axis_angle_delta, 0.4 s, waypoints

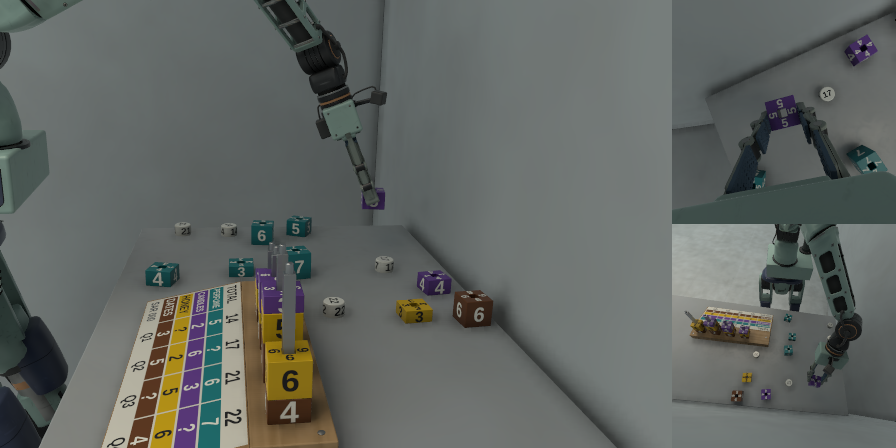R 684 141 932, 37 -8 -92, -23 -97 -1, 43. Base. Camera 308 -993 1197, 25 93 -27, 97 -25 4

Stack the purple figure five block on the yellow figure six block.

position: -6.4 -13.5 3.4; rotation: -0.08 0.18 0.98 1.8; gripper: 3.2
base: 0.0 0.0 0.0
